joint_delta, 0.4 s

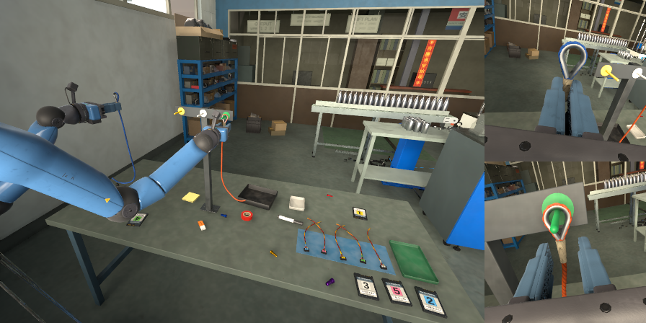R joints 8 30 83 46 -31 138, 811 -234 505, 97 24 0, 24 -97 0, 32. L joints -23 3 142 -27 -58 -165, 552 110 595, 100 -1 0, -1 -100 0, 9. Torso joints 803. Base. Camera 4 -779 802, 79 44 -43, 50 -87 3

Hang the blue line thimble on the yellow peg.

R527424633477443541500 L500500501499500500491 B500500500
